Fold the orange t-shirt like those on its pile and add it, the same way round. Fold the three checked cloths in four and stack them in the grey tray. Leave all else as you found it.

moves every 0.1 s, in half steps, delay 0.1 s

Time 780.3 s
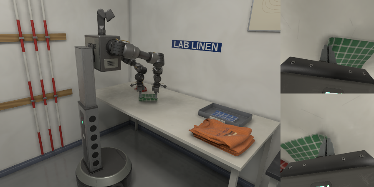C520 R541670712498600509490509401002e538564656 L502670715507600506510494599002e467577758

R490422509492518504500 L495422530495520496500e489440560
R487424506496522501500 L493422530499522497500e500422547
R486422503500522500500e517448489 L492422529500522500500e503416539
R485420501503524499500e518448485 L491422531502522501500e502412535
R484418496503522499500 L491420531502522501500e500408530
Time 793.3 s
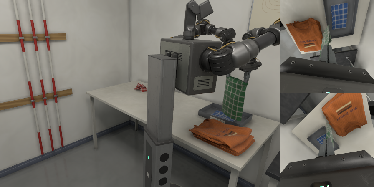C520 R675585559505599509407509464002e680500494 L661585595510599496593492537002e618499645

B508501561
R499498496 L499498496 B508501556
B506500549
B505500542
B504500537
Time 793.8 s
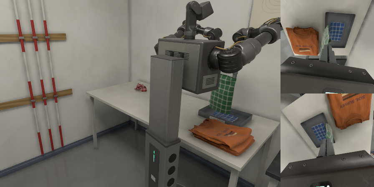C520 R668585587503599510418508443002e688500526 L646585619511599499582492557002e592499658

B504500529
B503500521
R501500498 L501500498 B502500513
R501500496 L503500497
hold
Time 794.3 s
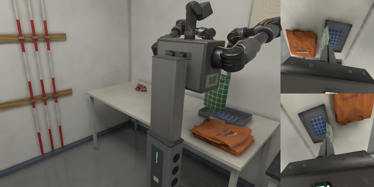C520 R664585596502599511423509437002e689500536 L639585626511599500577492563002e584499661

hold
hold
L499500502500502500500
L499500502
hold
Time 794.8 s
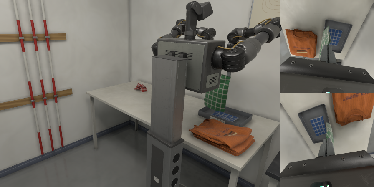C520 R664585596502599511423509437002e689500536 L640585626511599500577491563002e584499660

hold
R501500498
hold
hold
hold
